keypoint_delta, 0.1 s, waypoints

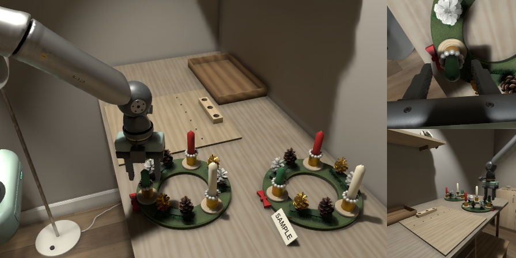R -131 590 644, 1 100 1, 100 -1 -3, 56. Camera 1572, -1 57 82, 100 1 0

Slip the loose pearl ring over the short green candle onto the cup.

R501482500499500500499501500
